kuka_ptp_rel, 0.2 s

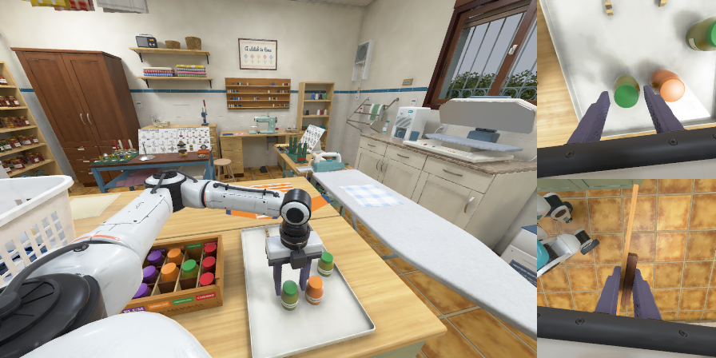R joints 147 64 -119 118 121 -101 4, 339 -300 296, 0 -1 -100, 73 -69 0, 19. L joints 81 59 -86 117 84 -89 114, 402 255 73, 0 0 -100, 84 -55 0, 58. Torso joints 390. Base. Head 46 25. Camera 134 66 543, 63 65 -42, 72 -70 0

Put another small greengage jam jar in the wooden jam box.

R: GRIP(0.0)
L: PTP_REL {A1 0.00, A2 -0.05, A3 0.03, A4 -0.06, A5 0.00, A6 -0.01, A7 -0.01}
L: GRIP(18.4)
